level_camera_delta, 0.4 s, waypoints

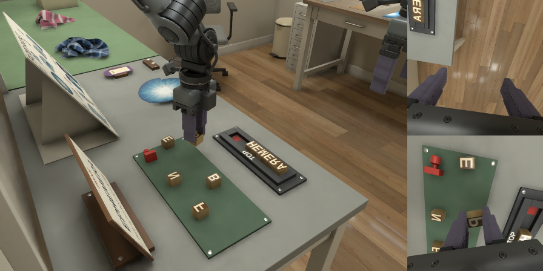R -23 424 599, -3 100 -5, 58 6 81, 27. L 380 280 578, 0 100 0, 84 0 55, 94. Camera 1305, 0 58 81, 100 0 0

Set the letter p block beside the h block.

R599504540492534507473 L500500500
